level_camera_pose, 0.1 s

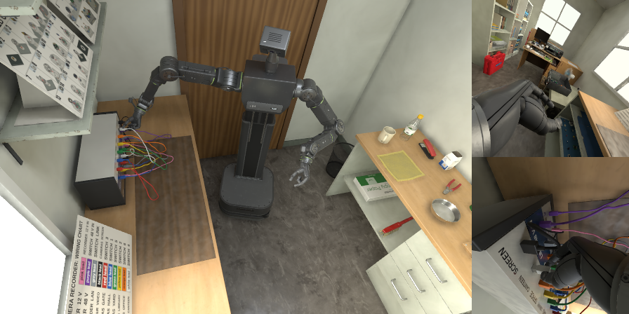R -539 1093 1101, -56 -1 -83, 4 100 -4, 2, tips 13 28 104, 14 48 106, 6 38 52, -9 36 47, -18 35 43. L 372 1080 777, -79 37 -49, -56 -11 82, 13, tips 13 -21 104, 13 -57 105, 5 -36 63, -8 -34 55, -18 -33 50. Base. Camera 1282, 6 76 65, 100 -8 0
R365773525444499417504600496002t500500500i500500500m500500500r500500500l500500500 L593770444421537451444489582013t500500500i500500500m500500500r500500500l500500500 B500500500

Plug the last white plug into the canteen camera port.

R364773524444499417504600496000t504530485i507469481m500499501r500500501l500500501 Lm500499499l500500499
